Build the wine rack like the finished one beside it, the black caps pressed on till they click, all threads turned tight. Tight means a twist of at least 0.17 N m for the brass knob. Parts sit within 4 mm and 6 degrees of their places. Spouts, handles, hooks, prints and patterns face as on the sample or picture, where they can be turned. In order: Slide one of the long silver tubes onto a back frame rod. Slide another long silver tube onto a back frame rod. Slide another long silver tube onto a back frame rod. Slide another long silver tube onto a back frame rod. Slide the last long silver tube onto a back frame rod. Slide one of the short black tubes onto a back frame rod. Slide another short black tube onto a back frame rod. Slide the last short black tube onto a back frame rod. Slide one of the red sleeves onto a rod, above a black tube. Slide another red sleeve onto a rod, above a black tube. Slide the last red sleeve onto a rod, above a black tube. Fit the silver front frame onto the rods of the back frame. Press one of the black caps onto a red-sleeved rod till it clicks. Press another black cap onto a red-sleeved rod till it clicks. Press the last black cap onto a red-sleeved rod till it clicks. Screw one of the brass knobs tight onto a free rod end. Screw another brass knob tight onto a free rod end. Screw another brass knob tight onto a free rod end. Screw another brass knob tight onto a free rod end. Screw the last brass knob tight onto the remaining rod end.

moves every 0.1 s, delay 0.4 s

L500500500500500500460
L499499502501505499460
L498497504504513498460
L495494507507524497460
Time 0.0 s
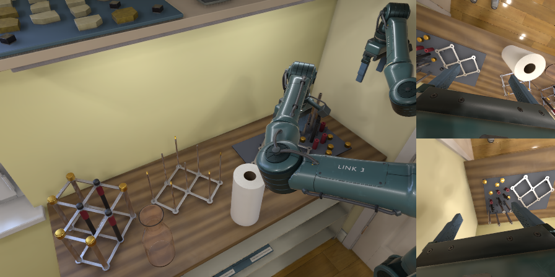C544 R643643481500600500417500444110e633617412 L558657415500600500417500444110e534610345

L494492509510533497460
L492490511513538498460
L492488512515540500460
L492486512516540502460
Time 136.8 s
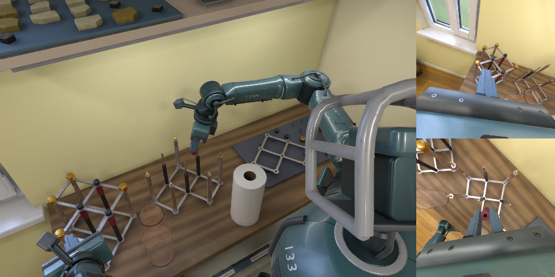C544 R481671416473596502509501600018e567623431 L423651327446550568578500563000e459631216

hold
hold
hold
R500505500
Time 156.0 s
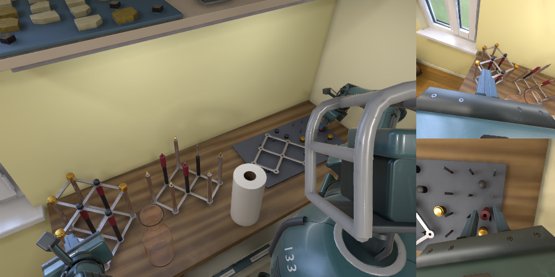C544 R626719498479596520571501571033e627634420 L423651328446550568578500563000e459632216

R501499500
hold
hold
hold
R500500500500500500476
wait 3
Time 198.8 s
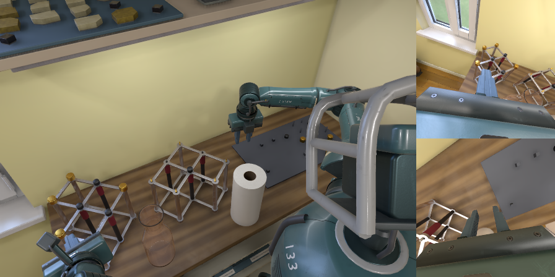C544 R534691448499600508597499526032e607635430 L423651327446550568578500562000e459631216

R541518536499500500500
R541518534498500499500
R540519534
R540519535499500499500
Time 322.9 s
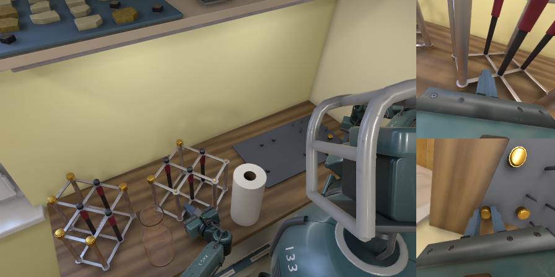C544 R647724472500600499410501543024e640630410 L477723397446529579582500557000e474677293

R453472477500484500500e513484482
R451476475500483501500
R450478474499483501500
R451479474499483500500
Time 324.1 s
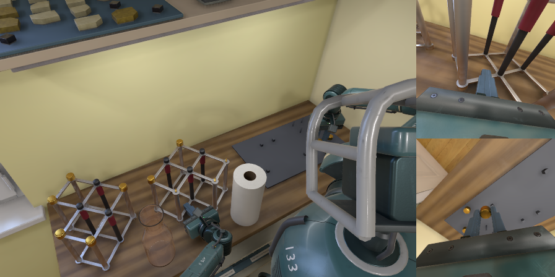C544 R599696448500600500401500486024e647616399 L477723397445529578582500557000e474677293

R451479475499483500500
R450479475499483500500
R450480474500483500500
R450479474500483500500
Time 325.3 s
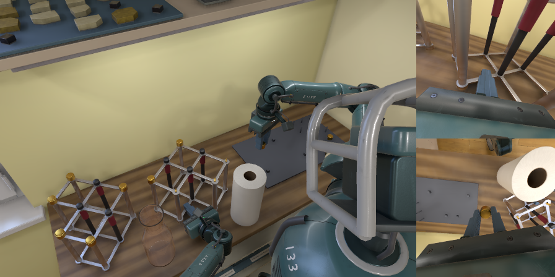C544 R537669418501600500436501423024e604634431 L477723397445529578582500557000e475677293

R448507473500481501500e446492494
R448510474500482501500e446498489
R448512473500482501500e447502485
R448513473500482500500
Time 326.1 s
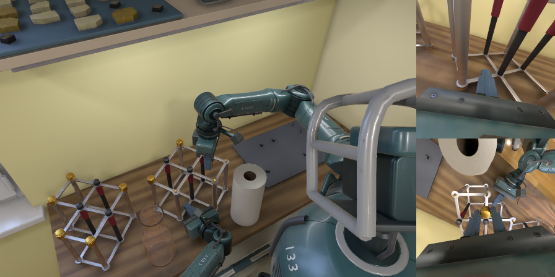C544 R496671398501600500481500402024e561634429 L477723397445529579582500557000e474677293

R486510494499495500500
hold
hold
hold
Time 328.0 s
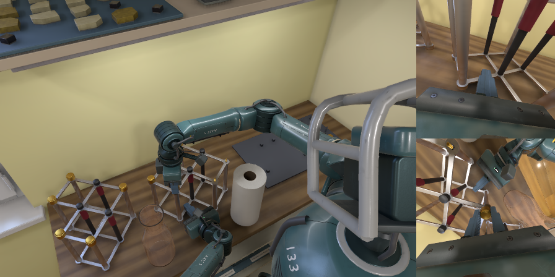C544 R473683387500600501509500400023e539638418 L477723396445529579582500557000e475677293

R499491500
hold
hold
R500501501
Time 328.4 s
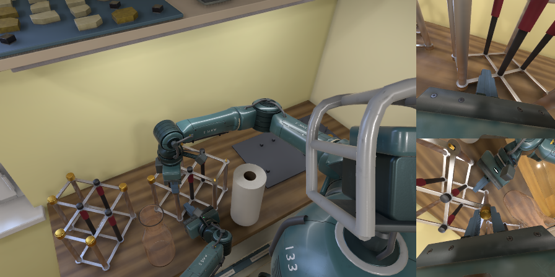C544 R473681387501600500509500400023e539637418 L477723397446529579582500557000e474677293

R500502501
R499506501500500498500
R498510500500499497500
R498515500
R499517500500500499500
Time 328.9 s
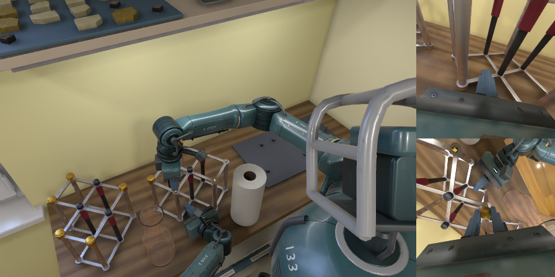C544 R473679387501600501509500400023e539636418 L477723397446529579582500557000e474677293

R500512501
hold
hold
R500504501
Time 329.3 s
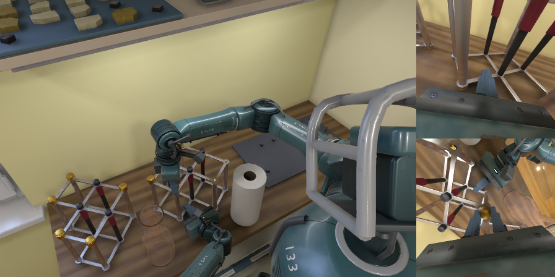C544 R473683387503600501510500400023e538637417 L477723397446529579582500557000e475677293

R500498501
R500493501
R500488500
hold
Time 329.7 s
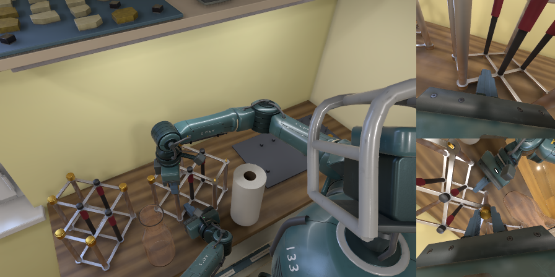C544 R473683387503600501509500400023e538637417 L477723396445529579582500557000e475677293

R499497500
hold
hold
R500502500
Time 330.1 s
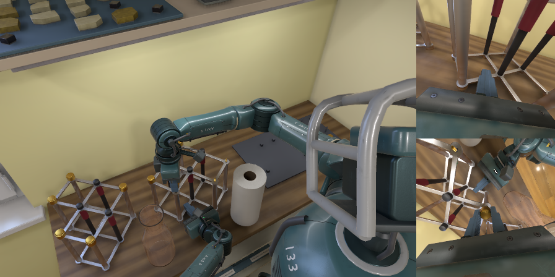C544 R473680387504600501509500400023e538636417 L477723397446529579582500557000e474677293

R500504499
R500506499
R500507500
R500511501
R499515501
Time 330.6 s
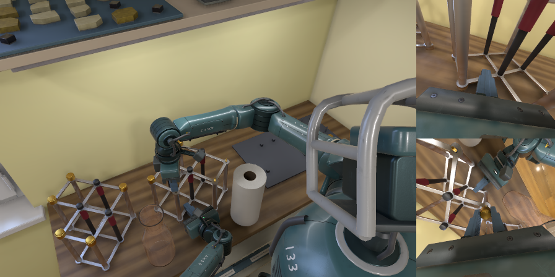C544 R473680386504600501509500400023e537636417 L477723397446529579582500557000e474677293

R499512501
hold
hold
R499501500500500500516
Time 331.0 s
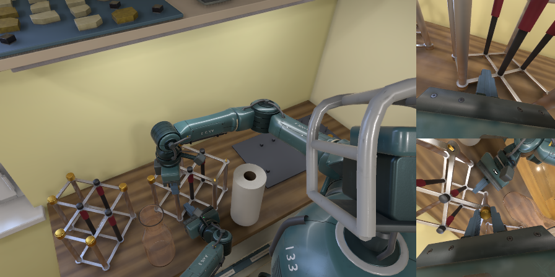C544 R473684386504600501509500400023e538638417 L477723397446529579582500557000e474677293

hold
hold
hold
hold
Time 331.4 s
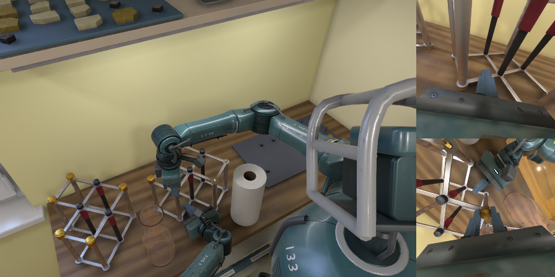C544 R473685386504600501509500400023e538638417 L477723397446529579582500557000e474677293

hold
R500485501
R500474501499500501500
R500491501499500502497
R500517502500500502500
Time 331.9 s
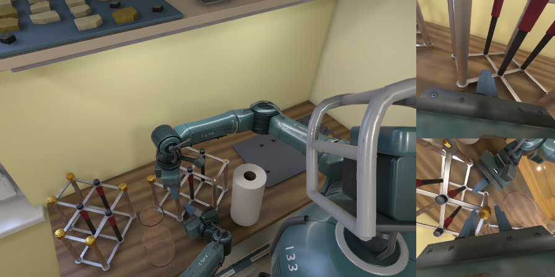C544 R473685386504600501509500400039e538639417 L477723397446529579582500557000e475677293

R500522502
hold
hold
hold
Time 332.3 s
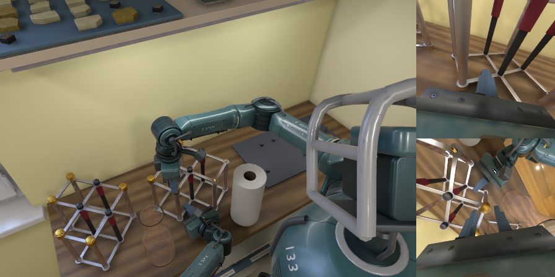C544 R473681386502600500509500400036e539637418 L477723397446529579582500557000e475677293

hold
hold
R499501501500500500482
hold
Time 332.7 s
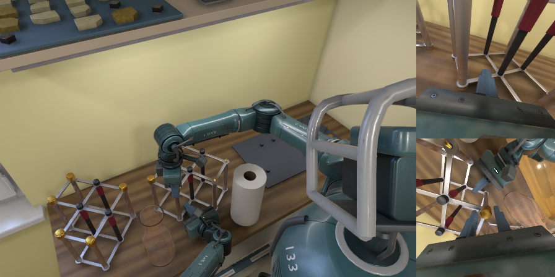C544 R473685387501600501509501400036e539638418 L477723397446529579582500557000e475677293

hold
hold
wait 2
R500501502500500500493
R500501502500500500504
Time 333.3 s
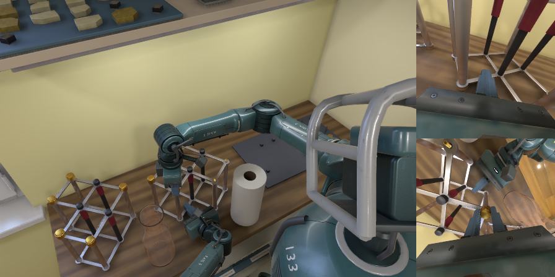C544 R473685386501600501509500400023e539638418 L477723397446529579582500557000e474677293

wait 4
R500501501500516500500
R500501502500533500500
R500501502500547500500
R500501502500555500500
R500501502500559500500
R500501502500560500500
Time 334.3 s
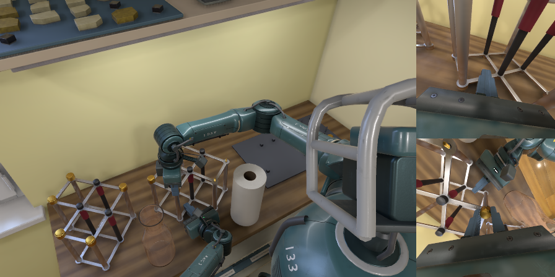C544 R473685386501600501495501400023e539639418 L477723397446529579582500557000e474677293

R500501502500560500500
R500501502500560500500
R500501502500559500500
R500501502500559500500
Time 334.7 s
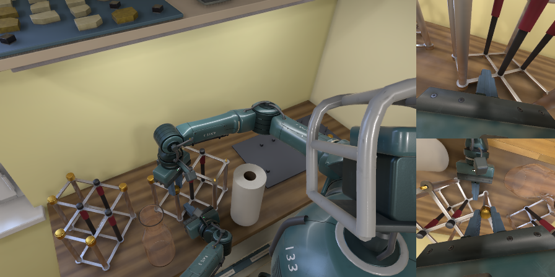C544 R473685386501600501435501424023e539640418 L477723397446529579582500557000e475677293

R500501502500559500500
R500501502500560500500
R500500502500560500500
R500500502501559500500
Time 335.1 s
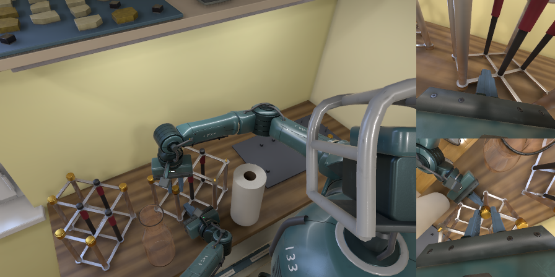C544 R473685386502600500400502508023e539642417 L477723397446529579582500557000e475677293

R500500502501559500500e500497501
R500500502500560500500
R500500502500560500500
R500500502501560500500
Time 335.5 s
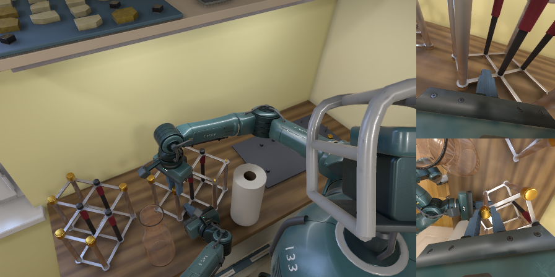C544 R473685386501600500439501579023e539643417 L477723397446529579582500557000e474677293

R500500502501559500500
R500500502500559500500
R500500502500560500500e500495501
R500500502500560499500
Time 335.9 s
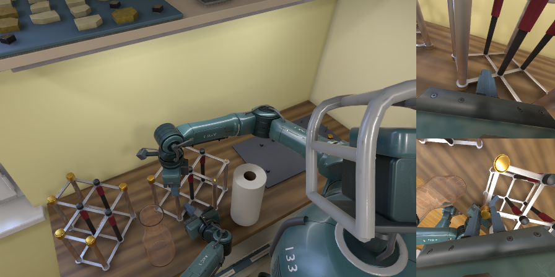C544 R473685386501600500518500598023e539643417 L477723397446529579582500557000e474677293

R500500502500559500500e500496501
R500500502500559500500
R500500502500560500500
R500500502500558500500
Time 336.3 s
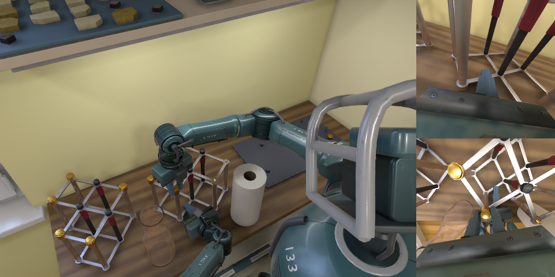C544 R473685386501600500585499553023e539643417 L477723397446529578582500557000e474677293

R500500502500552500500
R500500502500543500500
R500500502500526500500
R500500502500510499500
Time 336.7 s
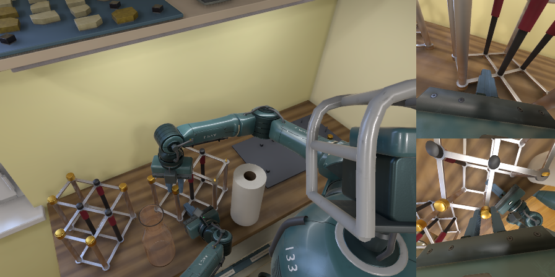C544 R473685386501600500596499472023e539644417 L477723397446529579582500557000e474677293

hold
R500500502500501500500
hold
hold
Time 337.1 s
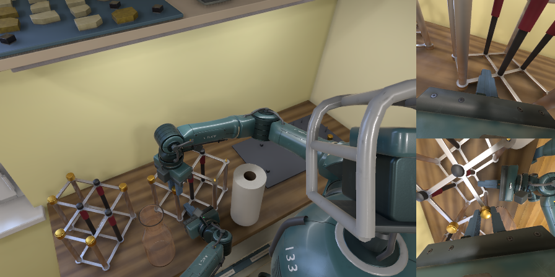C544 R473685386501600500571500430023e539645417 L477723397446529579582500557000e474677293

R500500502500500500513
hold
hold
hold
R499501500500498499500
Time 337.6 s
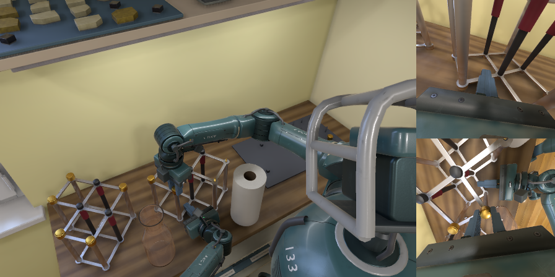C544 R473685386501600500571500429023e539645417 L477723397446529579582500557000e474677293

R499501500500487499500
R499501500500473500500
R499500500500458500500
R500500501500447500500
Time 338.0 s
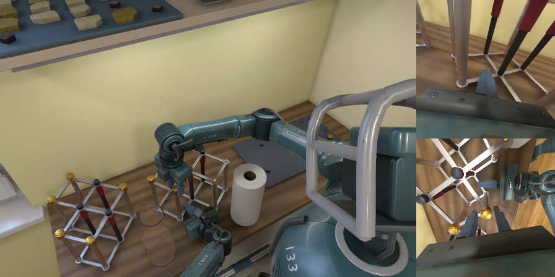C544 R473685387501600500571500429036e539645417 L477723397446529579582500557000e474677293

R499501501500442500500
R500501501500441500500
R499501500500442500500
R499501500500442500500
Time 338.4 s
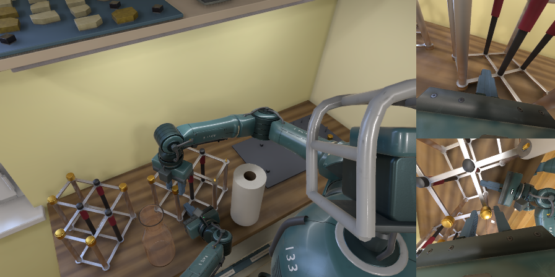C544 R473685387501600500591499458036e539644417 L477723397446529579582500557000e474677293

R500501501500442500500
R500500501500441500500
R499500501500441500500
R499501500500442499500
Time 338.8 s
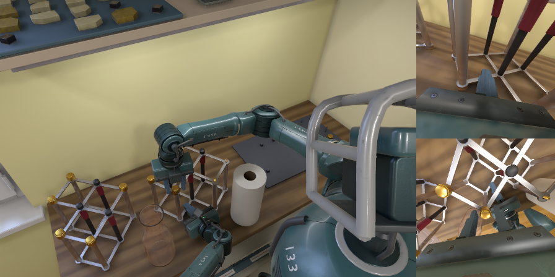C544 R473685387501600501588499548036e539642417 L477723397446529579582500557000e474677293

R499501501500442499500
R500501501500441500500
R500501501500441500500
R500501500500441500500
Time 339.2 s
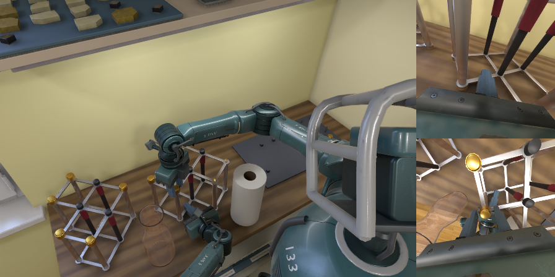C544 R473685387501600501533499594036e539640418 L477723397446529579582500557000e474677293

R499500500499441500500
R499500501499441499500
R499501501500442499500
R499501500500442500500
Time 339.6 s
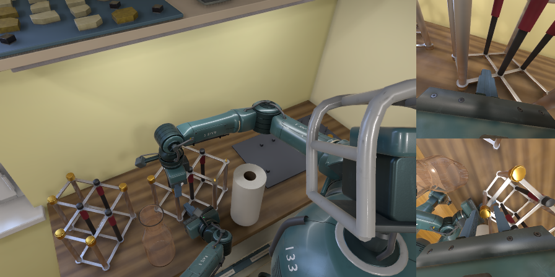C544 R473685387501600501444500583036e539639418 L477723397446529579582500557000e474677293

R499501500500442500500
R500501501500441500500
R500501501500441500500
R499500501500441500500
